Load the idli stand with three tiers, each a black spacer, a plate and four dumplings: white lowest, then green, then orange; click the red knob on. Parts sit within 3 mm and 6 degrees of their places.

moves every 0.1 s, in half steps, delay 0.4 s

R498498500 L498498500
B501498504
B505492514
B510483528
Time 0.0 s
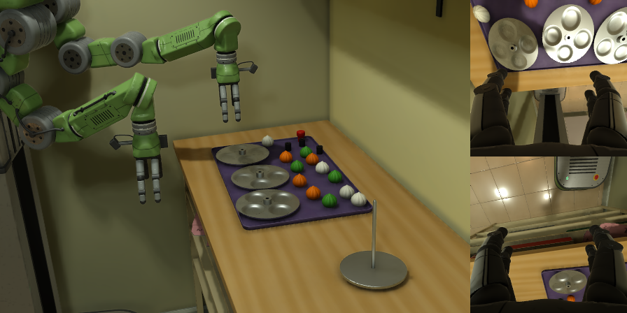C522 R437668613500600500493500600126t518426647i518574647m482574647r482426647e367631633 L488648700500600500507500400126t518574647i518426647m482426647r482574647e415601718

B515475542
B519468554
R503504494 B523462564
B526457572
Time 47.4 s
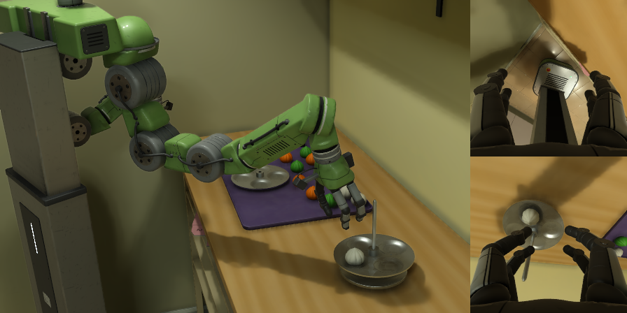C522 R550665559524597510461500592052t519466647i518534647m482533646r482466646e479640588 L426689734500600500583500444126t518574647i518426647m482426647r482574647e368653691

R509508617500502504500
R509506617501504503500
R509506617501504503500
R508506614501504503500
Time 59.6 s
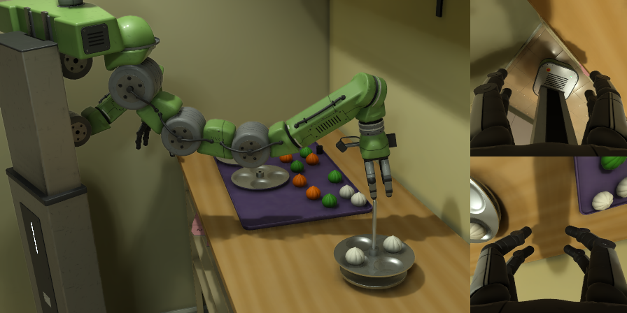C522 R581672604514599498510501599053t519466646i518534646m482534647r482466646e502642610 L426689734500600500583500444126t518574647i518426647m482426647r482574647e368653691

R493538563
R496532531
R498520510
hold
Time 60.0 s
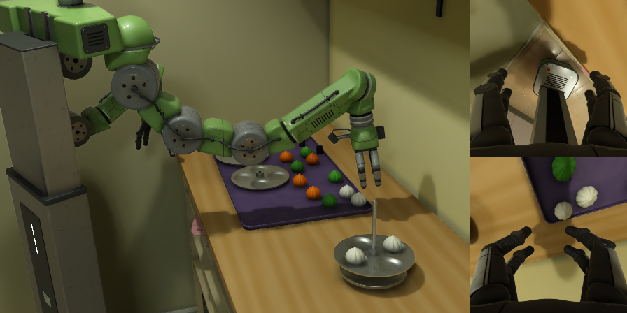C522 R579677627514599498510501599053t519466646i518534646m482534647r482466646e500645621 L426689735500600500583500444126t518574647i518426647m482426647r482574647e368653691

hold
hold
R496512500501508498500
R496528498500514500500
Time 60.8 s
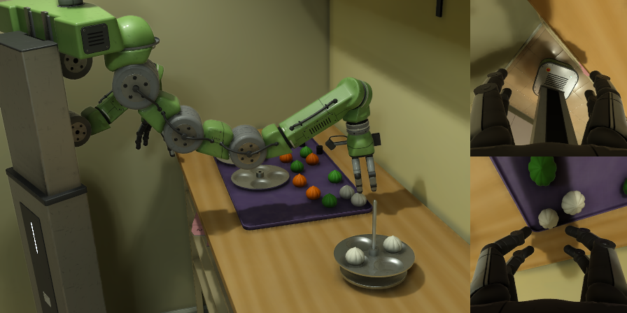C522 R578685634514599498514500599053t519466646i518534646m482534647r482466646e499650625 L426689735500600500583500444126t518574647i518426647m482426647r482574647e368653691

R497512501
hold
hold
hold
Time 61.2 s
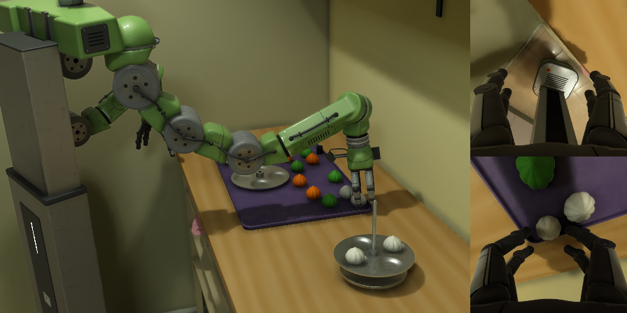C522 R579694633514599497518500598053t519466646i518534646m482534647r482466646e497653625 L426689734500600500583500444126t518574647i518426647m482426647r482574647e368653691

Rt500505500i500495500m500494500r500505500
Rt500511500i500489500m500489500r500511500
Rt500503500i500496500m500496500r500504500
Rt500504499i500494499m500494499r500506499
Rt500504499i500494499m500495499r500505499
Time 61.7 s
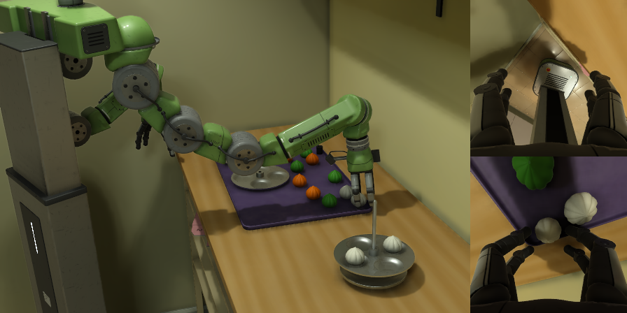C522 R578695634513599497519500598052t519466646i518534646m482534647r482466646e496654625 L426689735500600500583500444126t518574647i518426647m482426647r482574647e368653691

hold
R498488499
R498472499i500494499
R500450491m500498500r500502500
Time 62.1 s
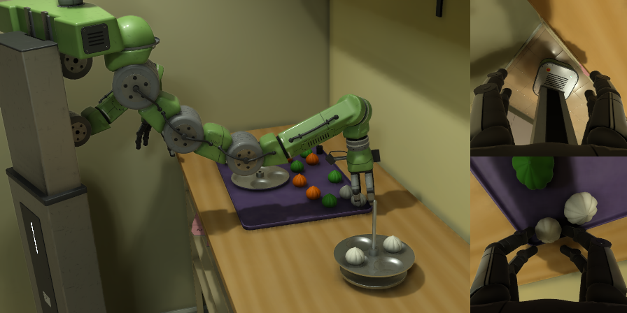C522 R578695634513599497519500598040t519472646i518528646m482527646r482473646e496654625 L426689735500600500583500444126t518574647i518426647m482426647r482574647e368653691

R501430478t500504500i500494499
R509422458500502500500
R514428436500506500500
R520438414500510500500
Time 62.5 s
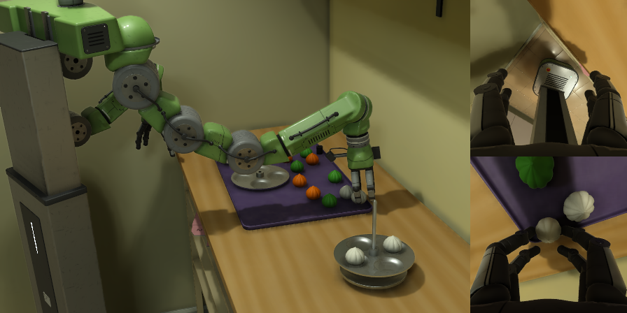C522 R579692633513599497519500598037t519473646i518527646m482523646r482477645e497653625 L426689734500600500583500444126t518574647i518426647m482426647r482574647e368653691

R522448400500516500500
R524456392500518500500
R525462390498520499500
R525464390498520499500
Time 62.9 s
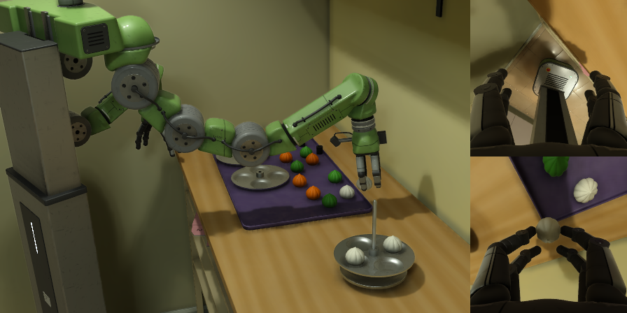C522 R581677623514599497522500598036t519474647i518526647m482521646r482479645e501647622 L426689735500600500583500444126t518574647i518426647m482426647r482574647e368653691

R522468391498520499500
R521468388500518500500
R518470387500518500500t500505499i500493499m500498500r500502500
R510474390499518497500
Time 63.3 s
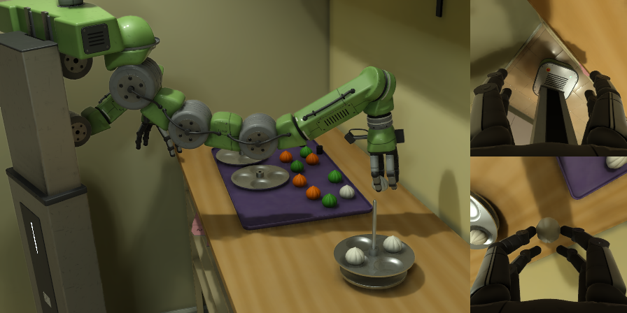C522 R587669601513599495534500594036t519474647i518526646m482521646r482479645e507637612 L426689734500600500583500444126t518574647i518426647m482426647r482574647e368653691

R500480396499518497500
R491486410499516497500
R486492427498512499500
R475500431498510499500
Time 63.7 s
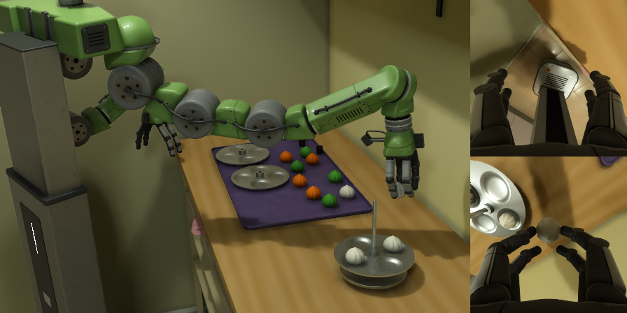C522 R591664578511599494546500589035t519474647i518525647m482520646r482480645e512625600 L426689734500600500583500444126t518574647i518426647m482426647r482574647e368653691

R463504423498510499500
R454510419500508500500
R455512431
R457520440
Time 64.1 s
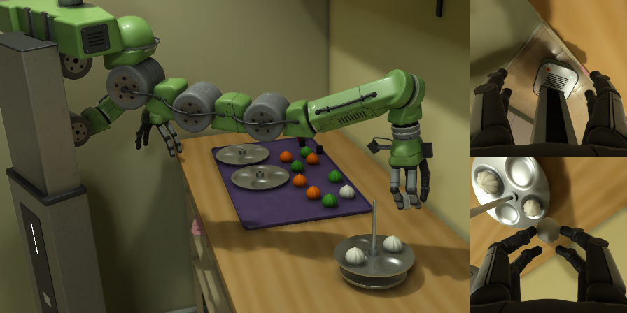C522 R590662560511599492555500584034t519474647i518525647m482519646r482481645e512618591 L426689734500600500583500444126t518574647i518426647m482426647r482574647e368653691

R457534445498500499500
R463544456
R478542476
R489530490
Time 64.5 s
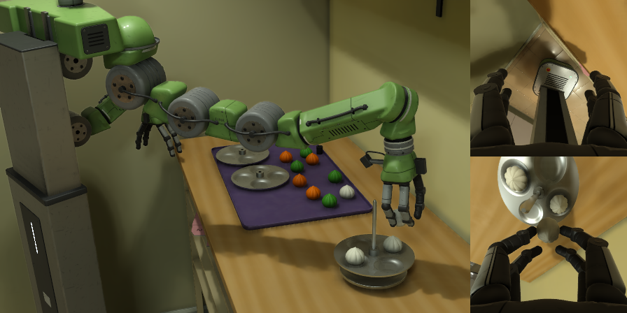C522 R582664545511599492559500581034t519475647i518525647m482519646r482481645e508621583 L426689734500600500583500444126t518574647i518426647m482426647r482574647e368653691

R496512498
R497500501
hold
hold
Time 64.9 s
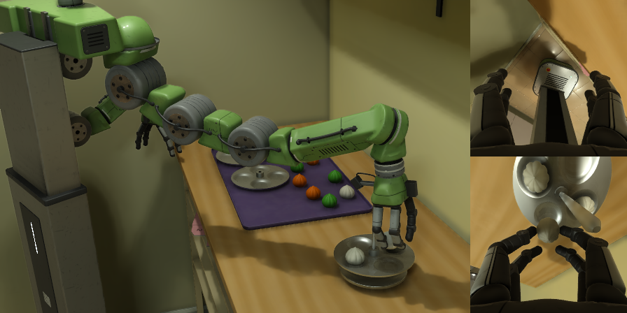C522 R576673537511599492559500581034t519475647i518525647m482519646r482481645e503628579 L426689734500600500583500444126t518574647i518426647m482426647r482574647e368653691

R497510501
R497526501
R495538502
R495540502
R496534500
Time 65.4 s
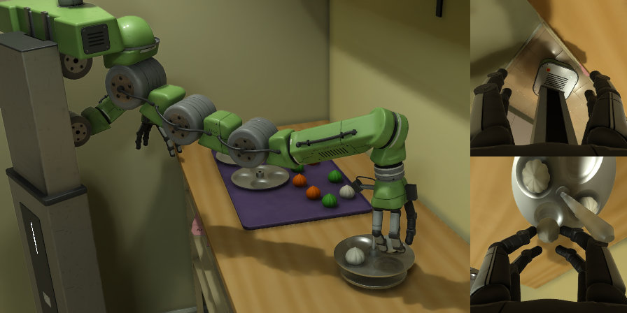C522 R576674537511599491559500581034t519475647i518525647m482519646r482481645e503629579 L426689735500600500583500444126t518574647i518426647m482426647r482574647e368653691

R497522501i500496499
R497508501t500501500i500499500
R497500501t500499500i500501500m500501500r500499500
Rt500498500i500501500m500502500r500498500
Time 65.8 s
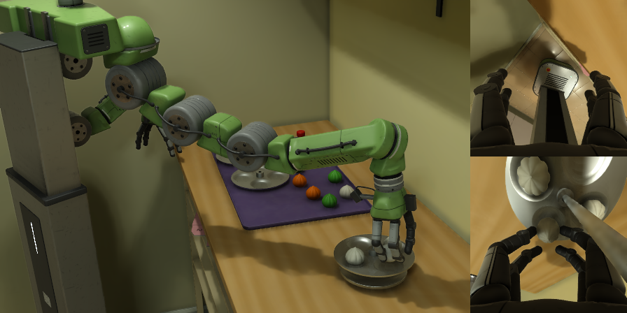C522 R576681537511599491559501581034t519475647i518525647m482519646r482481645e502632579 L426689734500600500583500444126t518574647i518426647m482426647r482574647e368653691

Rt500498500i500502500m500503500r500497500
Rt500497500i500503500m500505500r500495500
Rt500494500i500506500m500510501r500490501
Rt500496500m500510501r500491501
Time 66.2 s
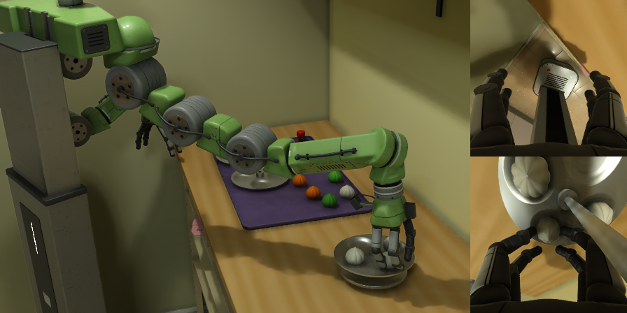C522 R576684537511599491559500581035t519474647i518526647m482519646r482481645e502633580 L426689734500600500583500444126t518574647i518426647m482426647r482574647e368653691

Rr500493501
hold
hold
Rr500499500
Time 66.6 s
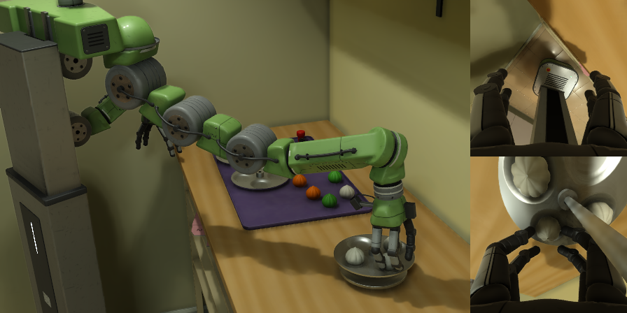C522 R576684537511599491559500581042t519471647i518529647m482524646r482476646e502633579 L426689734500600500583500444126t518574647i518426647m482426647r482574647e368653691

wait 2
R497480501
R498460504
R505436513
R514428526
R529432547500496496500
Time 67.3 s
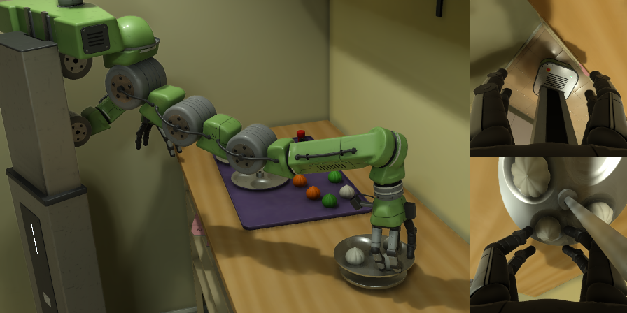C522 R576684537511599491559500581047t519468647i518532647m482531647r482469646e502633579 L426689734500600500583500444126t518574647i518426647m482426647r482574647e368653691

R539450562499492493500
R547466575497490492500
R548474577497492492500
R535484585498492490500
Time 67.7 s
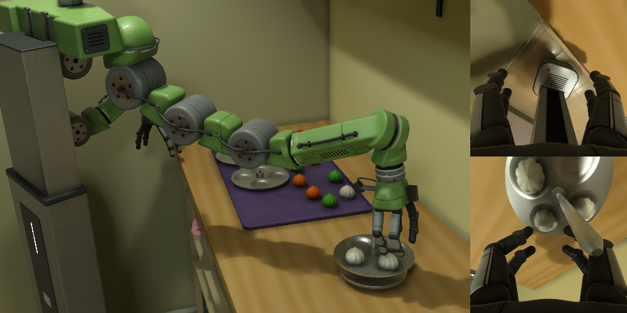C522 R578674540512599491559500581047t519468647i518532647m482531647r482468646e504628580 L426689734500600500583500444126t518574647i518426647m482426647r482574647e368653691

R519492591498490490500t500498499i500502499m500502500r500498500
R499500601496490489500t500497499m500503500r500497500
R488502607496490489500i500502500
R476506612496490489500
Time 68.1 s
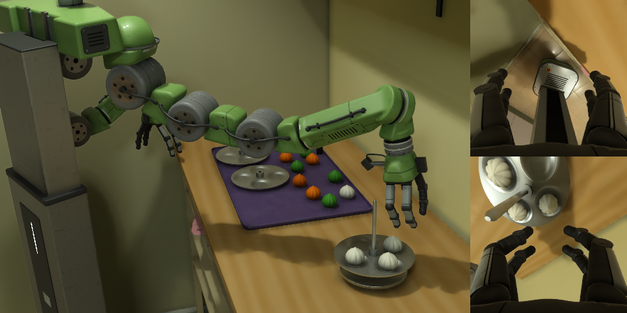C522 R588666554517598490554499584047t519468647i518532647m482531647r482468646e508626587 L426689735500600500583500444126t518574647i518426647m482426647r482574647e368653691

R471508614496488489500i500501500
R466512615496488489500
R466512615495488491500
R466510615495490491500
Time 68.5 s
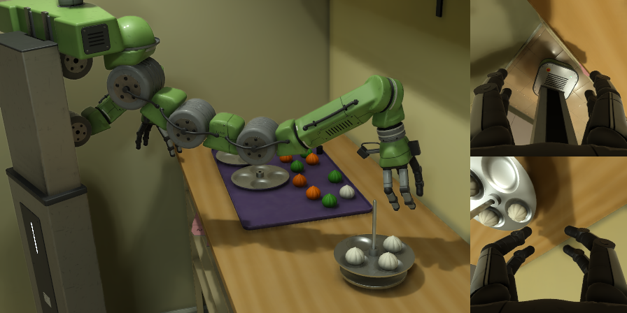C522 R590665574525596489548497588052t519466646i518534646m482534647r482466646e506636598 L426689734500600500583500444126t518574647i518426647m482426647r482574647e368653691

R466510615493490490500
R466512615493490490500
R466514615495488491500
R467516613495488491500
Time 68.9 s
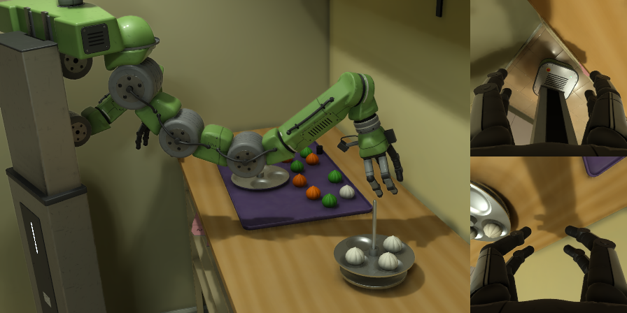C522 R584668597533594488540497592053t519465646i518534646m482534647r482466646e498649611 L426689735500600500583500444126t518574647i518426647m482426647r482574647e368653691

R466520610493490490500
R468530602495492491500
R474540589
R482542558
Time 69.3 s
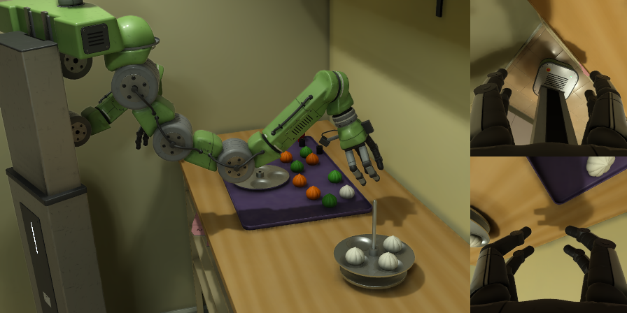C522 R578670621541590487533499594053t519465646i518534646m482534647r482466646e490658623 L426689735500600500583500444126t518574647i518426647m482426647r482574647e368653691

R490536531
R496522509
hold
hold
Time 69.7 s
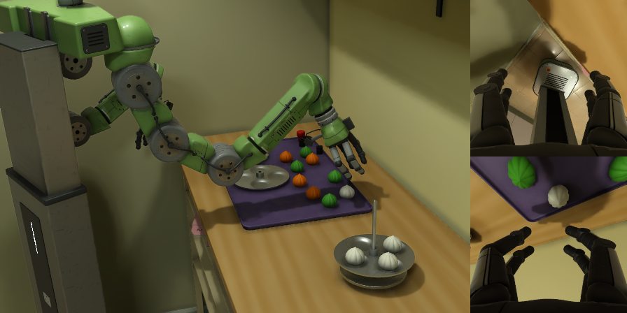C522 R572676642547587486528500596053t519465646i518534646m482534647r482466646e482664632 L426689735500600500583500444126t518574647i518426647m482426647r482574647e368653691

hold
hold
hold
hold
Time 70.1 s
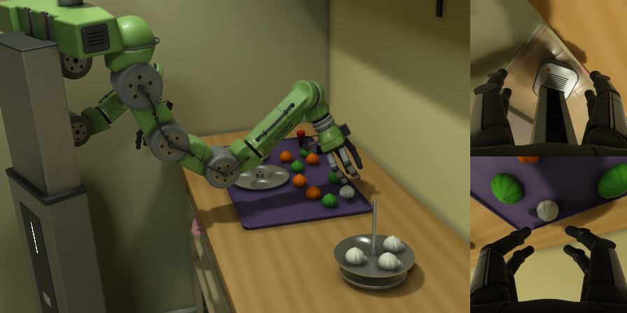C522 R571682646546588487528500596053t519465646i518534646m482534647r482466646e480666633 L426689735500600500583500444126t518574647i518426647m482426647r482574647e368653691

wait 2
R498514499
R498530499
R498544499
R498548499
R498542499
R496530498
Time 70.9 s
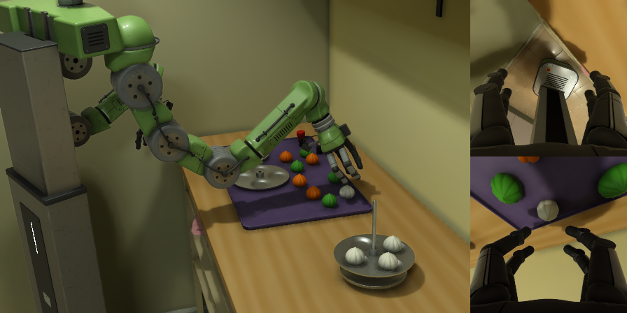C522 R572682646546588487528500596053t519465646i518534646m482534647r482466646e479666633 L426689735500600500583500444126t518574647i518426647m482426647r482574647e368653691

R497514501
hold
hold
hold
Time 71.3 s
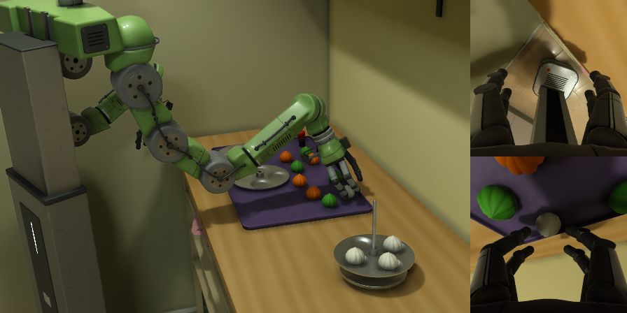C522 R572692646546588487528500596053t519465646i518534646m482534647r482466646e476669632 L426689735500600500583500444126t518574647i518426647m482426647r482574647e368653691

Rt500505500i500495500m500494500r500505500
Rt500511500i500489500m500489500r500511500
Rt500505500i500496500m500496500r500504500
Rt500503500i500494499m500494499r500506499
Rt500502499i500495499m500496499r500504499
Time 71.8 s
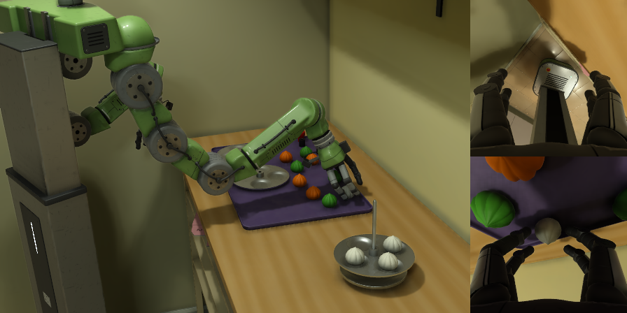C522 R572694646546588487528500596053t519465646i518534646m482534647r482466646e476670631 L426689735500600500583500444126t518574647i518426647m482426647r482574647e368653691

Rt500504499i500494499m500495499r500505499
R498488499
R498472499m500498500
R498452490m500498500r500502500
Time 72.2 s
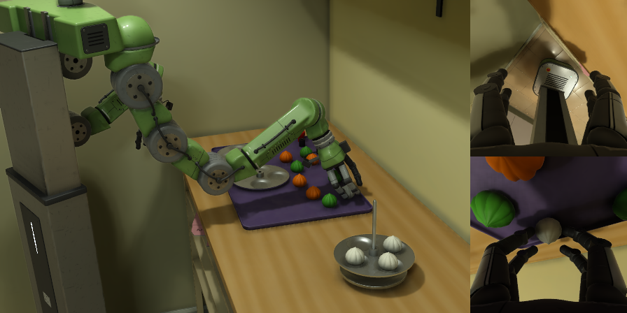C522 R572694646546588487528500596040t519472646i518528646m482526646r482473646e476670631 L426689735500600500583500444126t518574647i518426647m482426647r482574647e368653691

R497432474t500504500i500495499
R494426451500504500500
R494436429500510500500
R491452410500518500500
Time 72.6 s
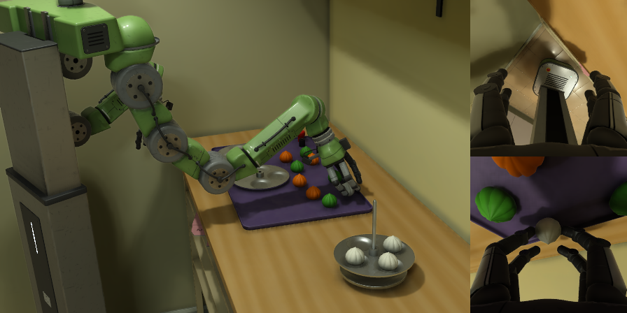C522 R572691646546588487528500596038t519473646i518527646m482522646r482477645e476669632 L426689735500600500583500444126t518574647i518426647m482426647r482574647e368653691

R489462396500526500500
R488470388497532501500
R489476387497534501500t500504499i500493499m500498500r500502500
R489482387500534500500
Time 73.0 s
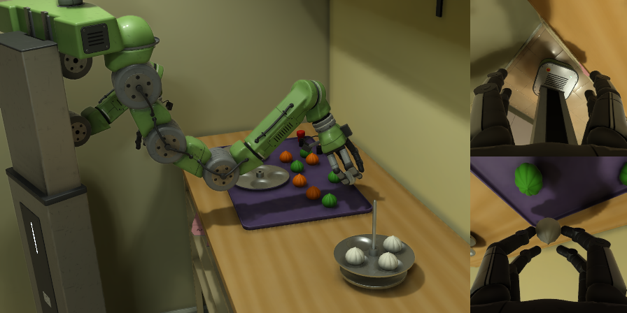C522 R571677634546587485532499595037t519473647i518527646m482521646r482479645e480666629 L426689735500600500583500444126t518574647i518426647m482426647r482574647e368653691

R489484387500532500500
R488482384498532499500
R489482387498532499500
R487484386500534500500
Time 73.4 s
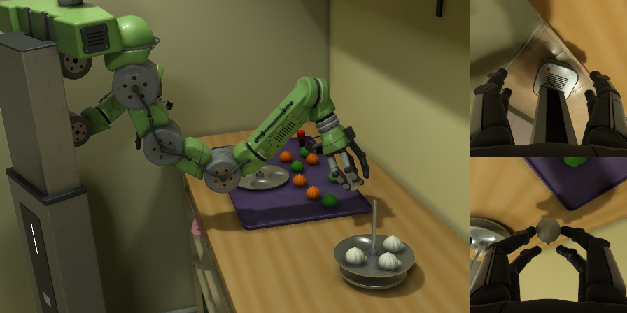C522 R569672612542587475552500586036t519474647i518526646m482520646r482479645e481664622 L426689735500600500583500444126t518574647i518426647m482426647r482574647e368653691

R487488386500534500500
R488494388500528500500
R489504396497522501500
R490514418498514499500
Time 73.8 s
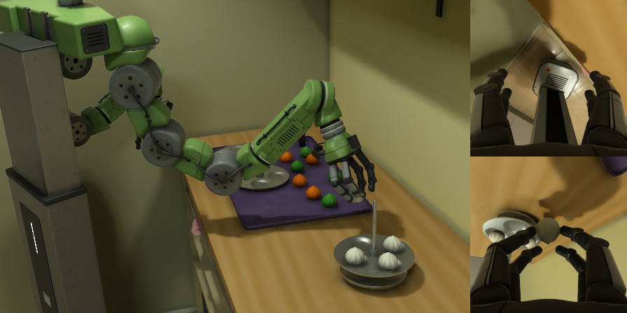C522 R567669588535587466570500572035t519474647i518525646m482519646r482480645e484662614 L426689734500600500583500444126t518574647i518426647m482426647r482574647e368653691

R492524452498506499500
R494522480
R497510496
hold
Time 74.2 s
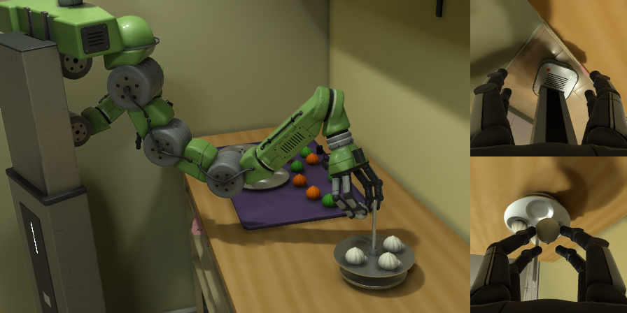C522 R565669565528588460582500557035t519474647i518525646m482519646r482480645e487659605 L426689734500600500583500444126t518574647i518426647m482426647r482574647e368653691

hold
hold
hold
R496510498
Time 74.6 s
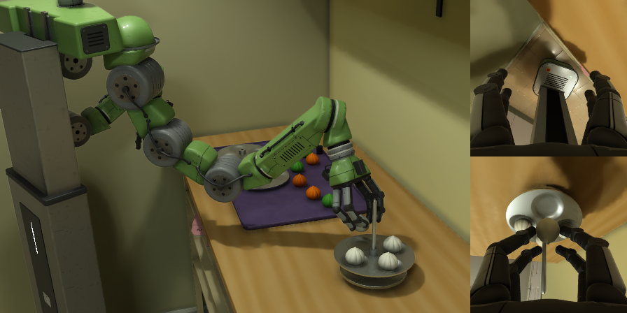C522 R564673561527587460583500556035t519474647i518525646m482519646r482480645e485661603 L426689735500600500583500444126t518574647i518426647m482426647r482574647e368653691

R496524498t500505499i500496499
R496538500
R496540500
R496534500
R497522501t500503499i500496499
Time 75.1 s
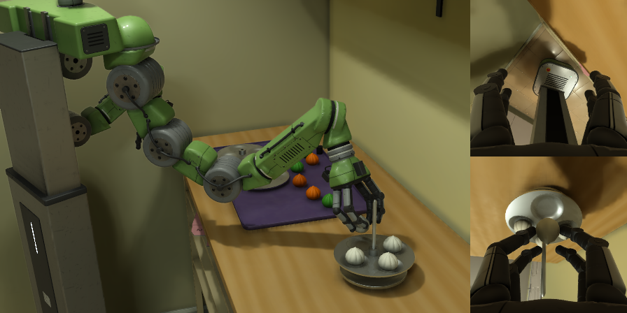C522 R564674561527587460583500556034t519474647i518525646m482519646r482480645e485661603 L426689734500600500583500444126t518574647i518426647m482426647r482574647e368653691

R497508501t500501500i500499500
Rt500499500i500501500m500501500r500499500
Rt500498500i500501500m500502500r500498500
Rt500498500i500502500m500503500r500497500
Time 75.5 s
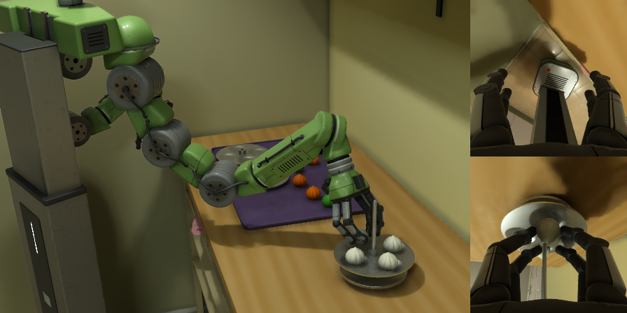C522 R564682560527587460583500556034t519475647i518525646m482519646r482480645e482665604 L426689734500600500583500444126t518574647i518426647m482426647r482574647e368653691

Rt500497500i500503500m500504500r500496500
Rt500495500i500506500m500510501r500490501
Ri500504500
Ri500503500m500508501r500493501
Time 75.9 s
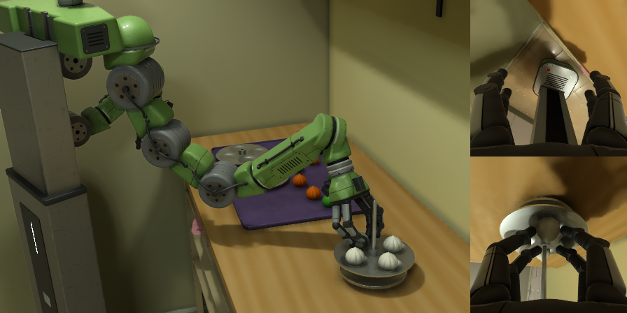C522 R564683561527587460583500556037t519473647i518526647m482520646r482479645e482665604 L426689734500600500583500444126t518574647i518426647m482426647r482574647e368653691

hold
Rr500498500
hold
hold
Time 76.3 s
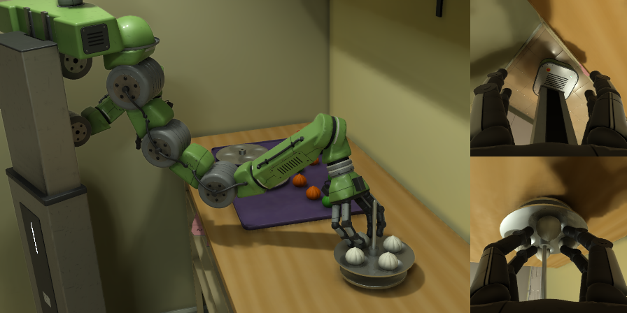C522 R564683561527587460583500556046t519468647i518531647m482529646r482471646e482665604 L426689734500600500583500444126t518574647i518426647m482426647r482574647e368653691

R498482499
R498464504
R497444521
R496434542t500503500i500497500m500497500r500503500
R496444571501492498500t500505500i500495500m500495500r500505500
R498462594501484498500t500505500m500495500
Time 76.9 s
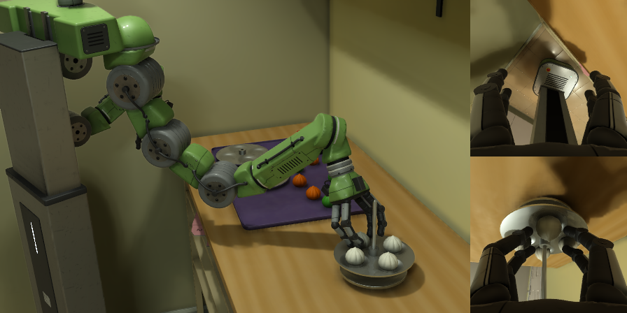C522 R564682560527587460583500556047t519468647i518532647m482532647r482468646e482665604 L426689734500600500583500444126t518574647i518426647m482426647r482574647e368653691

R498482609501478498500t500505500i500495500m500495500r500505500
R498492614501476498500t500502499i500497499m500497499
R496498613501476498500t500504499i500494499m500494499r500505499
R496500613501476498500t500501500i500499500m500498500r500501500
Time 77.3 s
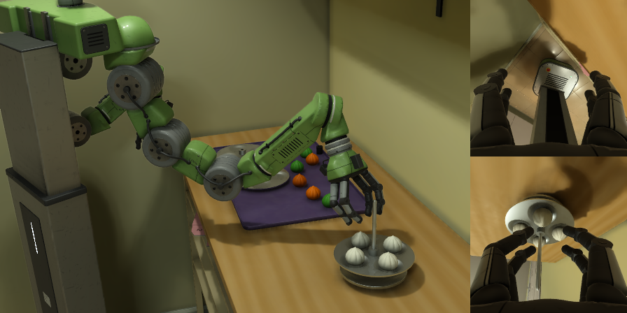C522 R564671568529587460582499558043t519470647i518530647m482530647r482470646e485661606 L426689734500600500583500444126t518574647i518426647m482426647r482574647e368653691

R497500616502476496500t500503499i500496499m500496499r500504499
R497502616500476496500t500499501i500501501m500502501r500499501
R495502615499474497500
R496502613501474498500i500502501
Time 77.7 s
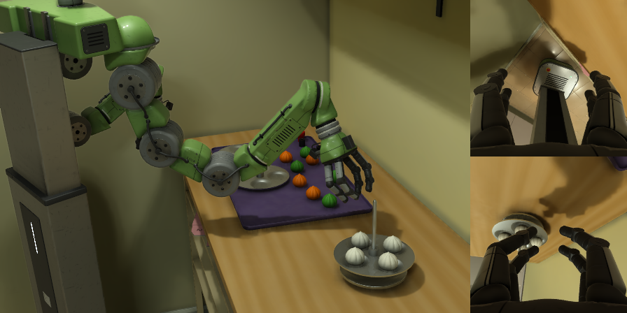C522 R564668592536587466571498570033t519475646i518525646m482524646r482475646e482663615 L426689735500600500583500444126t518574647i518426647m482426647r482574647e368653691

R498500614502476496500m500501500
R498500614500476496500
R497500616499474497500
R495500615499474497500
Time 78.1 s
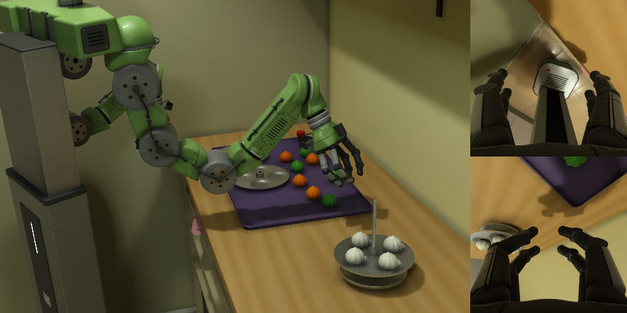C522 R564669615543586472558497582032t519476646i518524646m482524647r482476647e478665624 L426689735500600500583500444126t518574647i518426647m482426647r482574647e368653691

R496500613500476496500
R496500613500476496500
R496500613501476498500
R496500613499474497500
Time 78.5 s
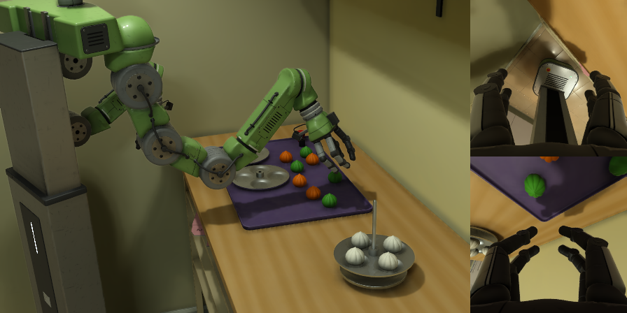C522 R564669639549585480542497590033t519475647i518524647m482524647r482476647e477665632 L426689735500600500583500444126t518574647i518426647m482426647r482574647e368653691

R496500613500474496500
R496502613500476496500
R496500613500476496500
R496500613500474496500
